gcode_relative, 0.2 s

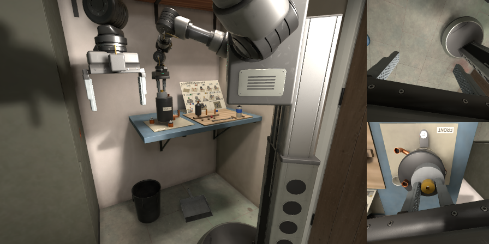R 547 -412 240, 0 0 -100, 59 80 0, 31. L 402 300 283, 0 0 -100, -73 -69 0, 110. Base. Camera 145 687 356, 22 -93 -28, -97 -22 -3

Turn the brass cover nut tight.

T1 G91 G1 X0.1 Y0.1 Z0.9 A0.0 B0.0 C12.1 S31.2
